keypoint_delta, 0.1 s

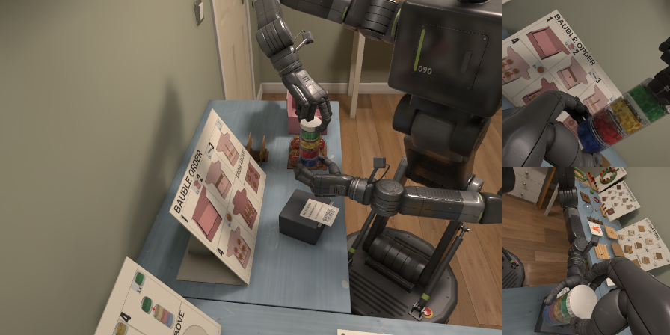R 112 519 778, -1 100 0, 70 1 -71, 44, tips 16 17 124, 25 75 125, 6 75 125, -10 42 56, -22 42 51. L 109 640 771, -39 0 92, 92 0 39, 45, tips 14 -14 124, 23 -74 126, 6 -74 125, -10 -38 58, -22 -42 51. Base. Camera 829, -5 64 76, 100 7 0

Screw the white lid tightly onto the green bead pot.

R501500501524501498471500497t503531491i498483496m500483495r500500500l500500500 L501500499485499495513499507t503472494i499514497m500514495r500500500l501501500 B500500500
